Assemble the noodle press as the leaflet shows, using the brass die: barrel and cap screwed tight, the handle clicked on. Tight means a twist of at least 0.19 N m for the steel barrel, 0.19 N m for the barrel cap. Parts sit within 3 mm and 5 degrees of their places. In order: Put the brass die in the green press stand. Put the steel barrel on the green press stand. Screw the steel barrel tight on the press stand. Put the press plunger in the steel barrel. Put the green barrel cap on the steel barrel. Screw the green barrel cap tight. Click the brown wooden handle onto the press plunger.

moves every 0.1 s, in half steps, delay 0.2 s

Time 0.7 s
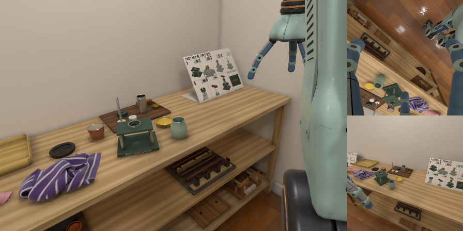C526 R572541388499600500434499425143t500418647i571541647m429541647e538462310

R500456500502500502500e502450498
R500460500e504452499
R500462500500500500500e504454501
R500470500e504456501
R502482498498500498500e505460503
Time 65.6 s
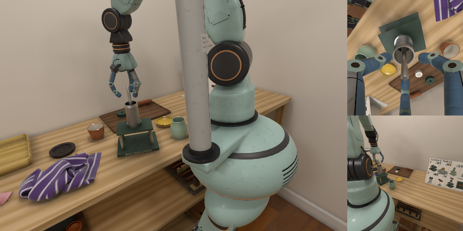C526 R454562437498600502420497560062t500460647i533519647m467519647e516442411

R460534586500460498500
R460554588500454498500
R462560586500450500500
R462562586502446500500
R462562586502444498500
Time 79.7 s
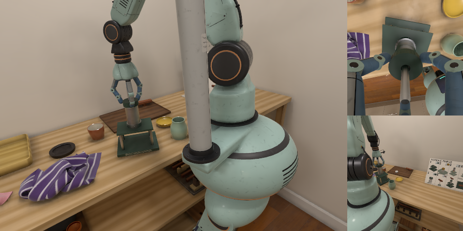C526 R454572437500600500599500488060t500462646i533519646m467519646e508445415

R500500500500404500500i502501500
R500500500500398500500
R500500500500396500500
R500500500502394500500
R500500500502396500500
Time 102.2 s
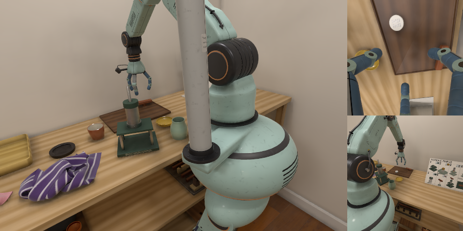C526 R449587511500600499502501600089t500448647i545526646m455526646e494471454

R495554602504454501500
R494552592502464500500
R495548568502480500500
R496540544
R499524522
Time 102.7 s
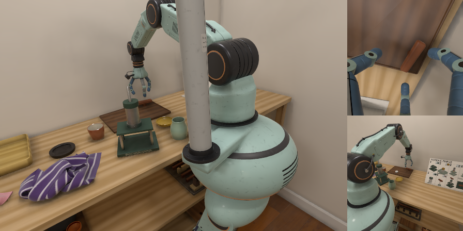C526 R447600538500600499460501592089t500448647i545526646m455526646e490498472

hold
hold
hold
hold
hold
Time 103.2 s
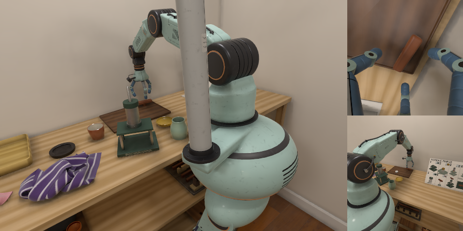C526 R447604542500600500459500591089t500448647i545526646m455526646e490506475

R498516500
R498530502
R498540502
R500542502
R500538500
R500528500
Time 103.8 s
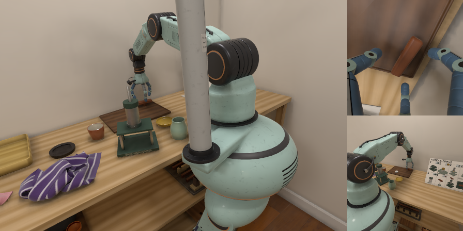C526 R447610542500600500459500591089t500448647i545526646m455526646e489510476

R500514500
R500506500
R500502500500498500500
hold
hold
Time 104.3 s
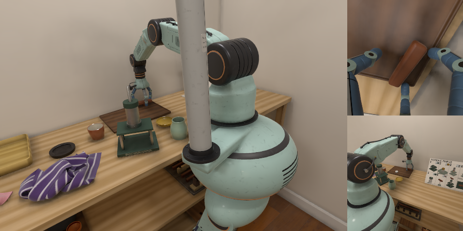C526 R447616542500600500459500591089t500448647i545526646m455526646e489515477

Rt500511500i492496500m509495500
Rt500509501m508495500
Rt500505503i492496500m508495500
Rt500505503i493496501m507496501
Ri493496500m507496500
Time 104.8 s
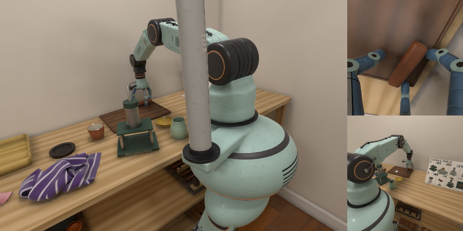C526 R447616542500600500458500591076t500455647i540523646m461523647e489515477

Rt500507502i493496500m507496500
Rt500508502i493496500m506497500
Rt500509501m504498500
Rt500511499
Rt500512499
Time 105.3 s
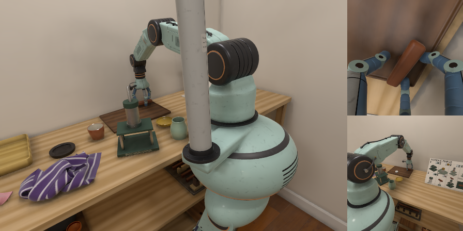C526 R447616542500600500458500591056t500463651i530518647m470517647e489515477

Rt500512498
Rt500511498
R500498500t500513497
R501484496t500513496i501498499m500497499
R502470488t500515495i501496499m501495499
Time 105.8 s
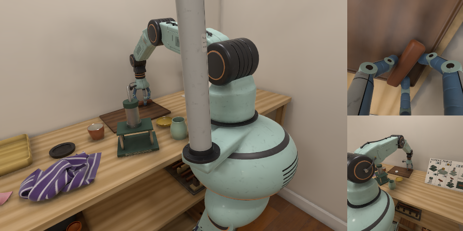C526 R447616542500600500458500591042t500478650i527517647m472517647e489515477

R501458476500502500500t500517493i501493498m501491498
R502452468t500518491i500491498m502490498
R503454464500502500500t500518491i498490498m503489498
R502464466
R501480480
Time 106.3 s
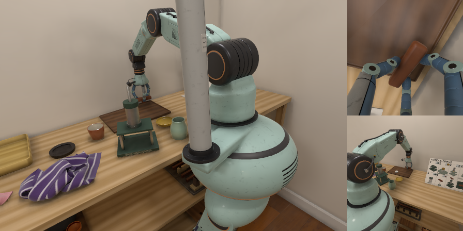C526 R447608538500600500459500591041t500483650i528519646m472520647e489504474

R499492494
R498500500498502500500
hold
hold
R503484480
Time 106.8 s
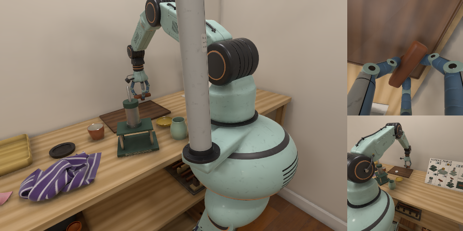C526 R447603533500600500460500592041t500483649i528519646m472520647e490497471

R504468458
R503452434500502500500
R505444414500506500500
R505438404500506500500
R505434400498506500500
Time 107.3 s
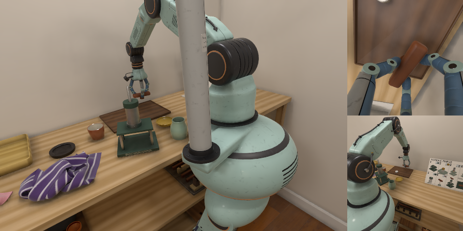C526 R448597524500600500461500592041t500483649i528519646m472520647e491487465

R505432398498506500500
R506432396498508500500
R506432394498508498500
R506434396498508498500
R506432396498508500500
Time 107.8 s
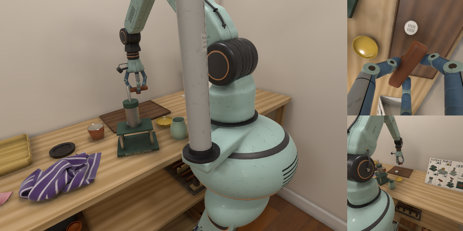C526 R450579497499600501467499594041t500483649i528519646m472520647e496463446

R505432398496508499500
R505432398496508499500
R506432396498506500500
R506432396498506500500
R506434396498506500500
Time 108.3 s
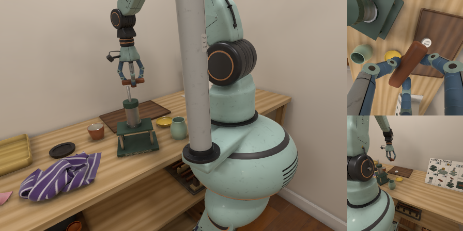C526 R452561469500600500474500596041t500483649i528519646m472520647e508448425

R503442398498506500500
R504458408496504499500
R503490432
R501518460
R498518484498502500500
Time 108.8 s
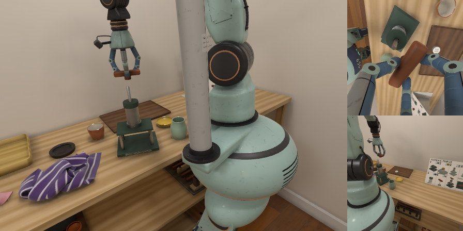C526 R454545442499600501478499598041t500483649i528519646m472520647e523440409

R499506496
hold
hold
R500504500
R500510498
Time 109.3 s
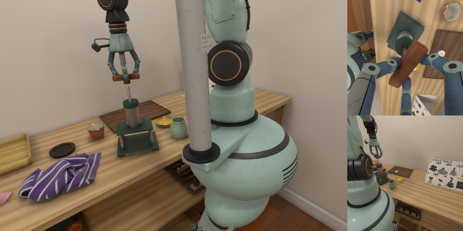C526 R454548437500600500479500598041t500483649i528519646m472520647e523440409

R500512498
R500512500
R500514500
R500514500
R500514500
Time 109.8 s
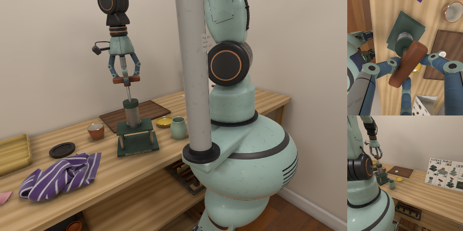C526 R454551437500600500479500598041t500483649i528519646m472520647e522441409

R500514500
R500512500
R500510500
R500508500
hold
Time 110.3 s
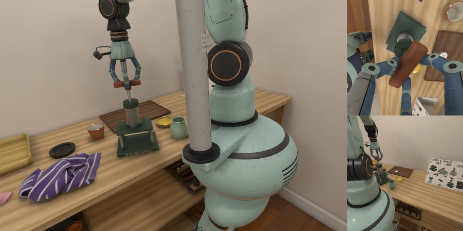C526 R454554437500600500479500598041t500483649i528519646m472520646e520441410

hold
R500488500
R500470500
R500452500
R500442500
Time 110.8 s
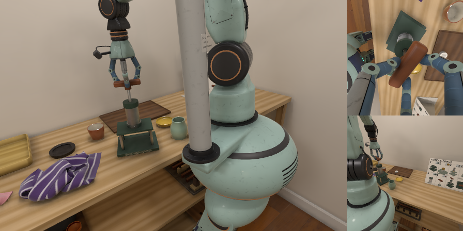C526 R454553436500600499479501598041t500483649i528520646m472520646e520441410

R500442500
R500454500
R500474500
hold
R500498500
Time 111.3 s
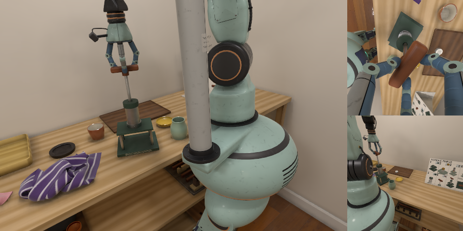C526 R454540436500600500479500598041t500483649i528520646m472520646e527440407

hold
R500502500
R500518500
R500538500
R500550500
R500554500
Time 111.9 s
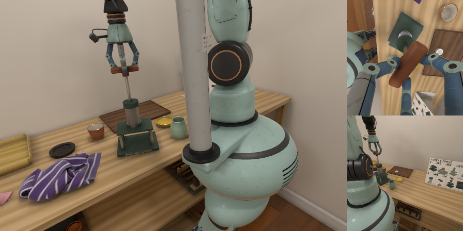C526 R454542436500600499479500598041t500483649i528520646m472520646e526440407

R500546500
R500532500
R500516500
hold
hold
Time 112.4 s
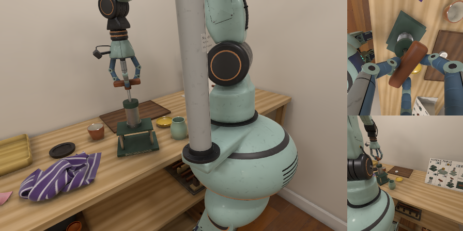C526 R454554436500600499479501598041t500483649i528520646m472520646e520441410

Rt500513494i497495499m502492499
Rt500505499i499497500m501497500
R500496498t500499500i501500500m499501500
R500494498t500497500i504500500m497501500
R500496500t500495499i505502500m495502500
Rt500477497i517507500m484507500
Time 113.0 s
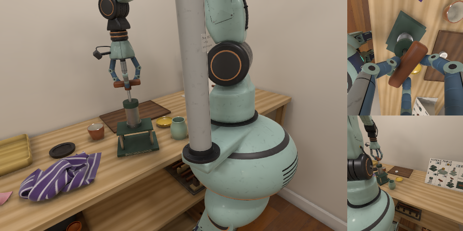C526 R454554436500600499479500598043t500482650i528521646m472520647e520441410

Rt500470497i526512500m476511499
Rt500473498i522510500m479509500
Rt500486499i510504499m490504499
R500496500t500495500i499498500m500499500
R502476498i494496500m506496500
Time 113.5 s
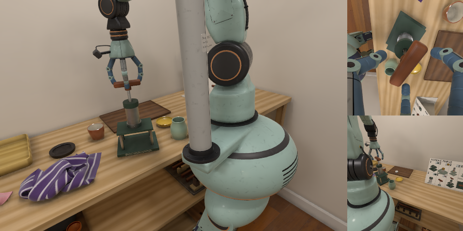C526 R454553436500600500479500598095t500452647i552531647m450530647e520441410

R503454496i492495500m507496500
R510436487m505497500
R517428476
R522440473m501499500
R519458476500500498500
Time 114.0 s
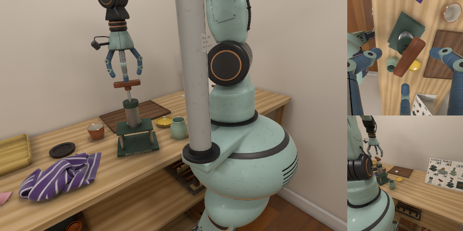C526 R455544435499600500479500598091t500447647i547527646m454527647e526440407

R510478487
hold
hold
hold
hold
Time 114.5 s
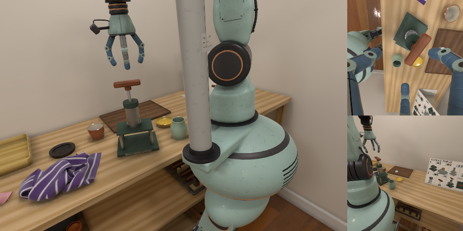C526 R459534430500600500479500598090t500447647i545526646m454526647e534439404

hold
hold
hold
hold
hold
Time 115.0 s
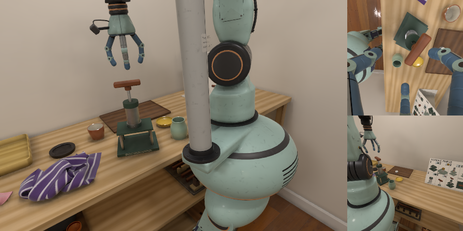C526 R459535431500600500479500598090t500447647i545526646m454526647e534439404

hold
hold
hold
hold
hold
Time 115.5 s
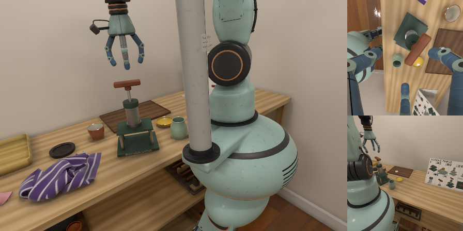C526 R459535431500600500479500598090t500447647i545526646m454526647e534439404

done
